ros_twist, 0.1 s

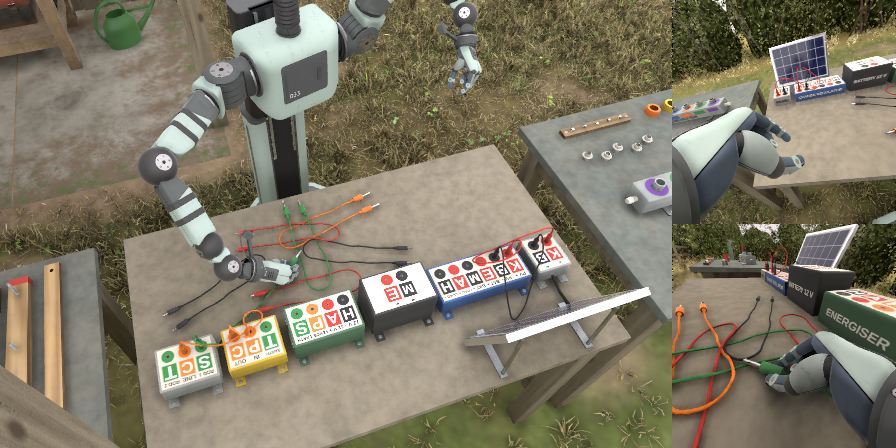R 456 -266 12, -35 62 -70, 87 50 1, 5, tips 14 27 105, 13 52 107, 5 37 62, -8 34 55. L 346 375 252, 6 -54 -84, -99 -12 0, 14, tips 13 -20 104, 13 -58 105, 6 -37 62, -9 -34 55. Base. Camera 1143 -575 1238, -49 32 -81, 56 83 0

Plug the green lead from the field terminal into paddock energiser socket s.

right_twist: {linear: {x: 0.000, y: 0.000, z: 0.000}, angular: {x: 0.00, y: 0.00, z: 0.00}}
right_gripper: {position: 0.000}
right_thumb: {thumb_x: 0.007, thumb_y: 0.060, thumb_z: -0.035}
right_index: {index_x: 0.018, index_y: -0.055, index_z: -0.033}
right_middle: {middle_x: 0.000, middle_y: 0.000, middle_z: -0.021}
right_ring: {ring_x: 0.000, ring_y: 0.004, ring_z: -0.016}
left_twist: {linear: {x: 0.000, y: 0.000, z: 0.000}, angular: {x: 0.00, y: 0.00, z: 0.00}}
left_gripper: {position: 0.014}
left_thumb: {thumb_x: 0.000, thumb_y: 0.000, thumb_z: 0.000}
left_index: {index_x: 0.000, index_y: 0.000, index_z: 0.000}
left_middle: {middle_x: 0.000, middle_y: 0.000, middle_z: 0.000}
left_ring: {ring_x: 0.000, ring_y: 0.000, ring_z: 0.000}
cmd_vel: {linear: {x: 0.000, y: 0.000}, angular: {z: 0.00}}
